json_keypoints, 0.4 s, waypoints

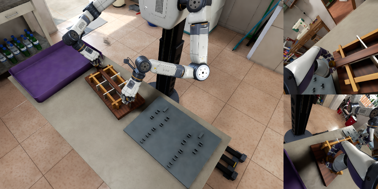R 474 -193 108, 0 -1 -100, -46 89 0, 20, tips 15 29 124, 23 64 125, 6 65 124, -10 41 61, -21 40 55. L 535 159 108, 0 0 -100, -100 0 0, 20, tips 16 -30 124, 24 -65 125, 6 -65 125, -10 -40 61, -21 -40 55. Base. Camera 907 588 905, -44 -40 -80, -66 75 -1
{"right": {"points": [473.9, -192.4, 228.2, 483.1, -210.9, 108.3, 464.3, -175.1, 108.1], "thumb": [15.3, 29.2, 123.7], "index": [23.3, 64.4, 124.6], "middle": [5.8, 64.9, 124.2], "ring": [-9.8, 40.6, 60.8], "little": [-21.1, 39.5, 55.0]}, "left": {"points": [534.8, 158.4, 228.2, 514.8, 158.6, 108.2, 554.7, 158.5, 108.2], "thumb": [15.5, -29.9, 123.9], "index": [24.0, -65.1, 125.4], "middle": [6.3, -64.6, 124.8], "ring": [-9.7, -40.0, 61.2], "little": [-21.1, -39.6, 54.9]}, "base": [0.0, 0.0, 0.000]}

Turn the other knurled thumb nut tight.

{"right": {"points": [473.6, -192.8, 229.0, 468.5, -203.9, 109.0, 478.5, -181.8, 109.0], "thumb": [17.2, 49.3, 116.7], "index": [22.3, 56.3, 121.7], "middle": [5.8, 56.9, 121.2], "ring": [-9.7, 41.6, 57.1], "little": [-21.3, 40.8, 51.7]}, "left": {"points": [534.3, 158.3, 229.0, 526.5, 167.8, 109.0, 541.7, 147.9, 109.0], "thumb": [16.0, -43.0, 119.8], "index": [22.4, -56.6, 123.2], "middle": [6.3, -59.0, 122.4], "ring": [-9.7, -40.9, 57.5], "little": [-21.2, -40.8, 51.6]}}
